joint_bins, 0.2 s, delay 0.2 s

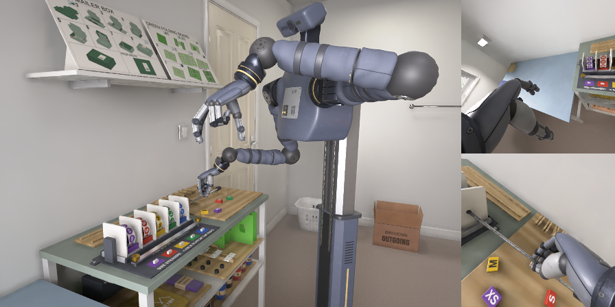R joints -25 13 9 120 1 -59 40, 378 -340 70, 12 12 -99, 82 -57 3, 3, tips 16 37 125, 22 57 126, 4 54 126, -13 51 122, -28 53 109. L joints 90 79 -76 124 72 -75 46, 481 328 415, 0 0 -100, -100 0 0, 90, tips 15 6 124, 24 -99 125, 7 -99 125, -10 -40 66, -21 -39 60. Torso joints 901. Base. Camera 678 1040 492, -29 -94 -16, -95 30 0

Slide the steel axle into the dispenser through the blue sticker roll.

141 128 114 122 117 121 139 0 128 128 128 128 128 128 128 128 128 128 128 128 128 128 128 128 128 128 128 128 128 128 239 128 128 128 128 128 128 128 128 128 128 128 128 128 128 128 128 128 128 128
